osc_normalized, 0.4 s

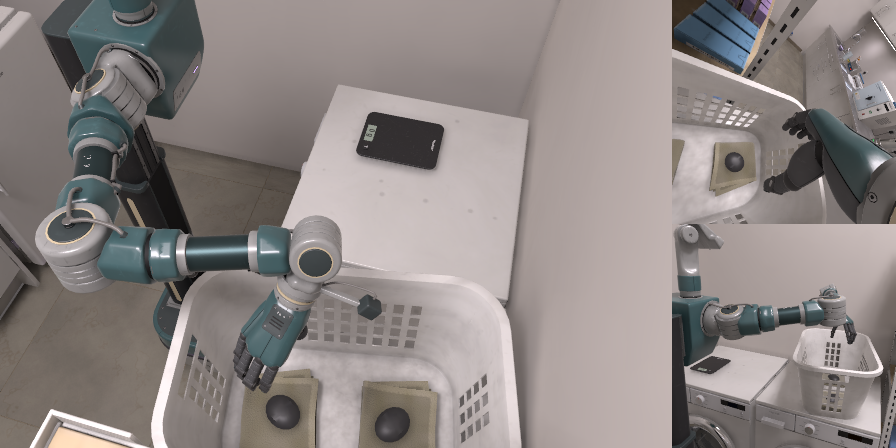R 479 -491 342, -10 8 -99, -31 -95 -5, 82, tips 15 -2 125, 21 95 125, 4 96 125, -13 96 121, -28 96 106. Camera 652 -788 1194, -15 55 -82, 96 27 0

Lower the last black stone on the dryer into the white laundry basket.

done
